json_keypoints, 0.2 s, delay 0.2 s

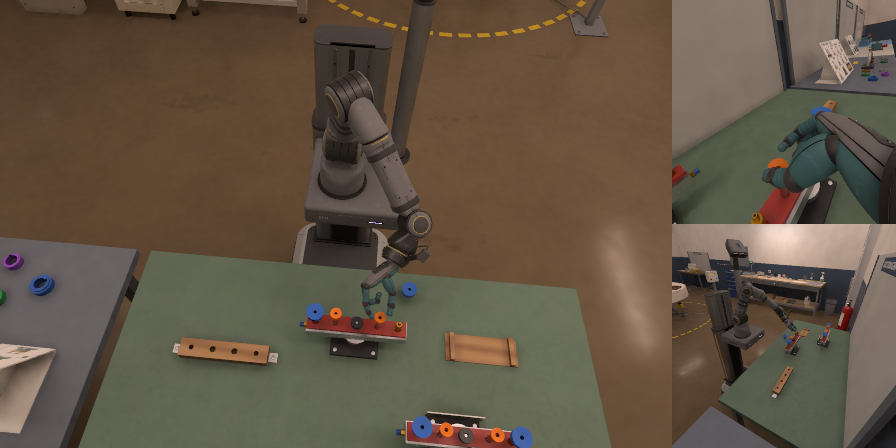R 519 129 175, 77 22 -59, 27 -96 -1, 16, tips 13 19 104, 13 60 105, 6 36 60. Base. Camera 900 58 1109, -54 -5 -84, -11 99 1
{"arm": {"points": [426.1, 102.0, 245.9, 513.9, 146.3, 174.8, 523.6, 111.6, 174.4], "thumb": [13.1, 19.3, 104.5], "index": [13.2, 59.5, 105.5], "middle": [5.6, 36.4, 60.4]}, "base": [0.0, 0.0, 0.000]}

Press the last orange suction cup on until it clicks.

{"arm": {"points": [426.8, 102.4, 245.9, 513.8, 149.1, 174.8, 525.0, 109.5, 174.3], "thumb": [13.1, 16.1, 104.3], "index": [13.0, 63.4, 104.9], "middle": [5.6, 36.4, 62.2]}, "base": [-0.1, 0.0, 0.000]}
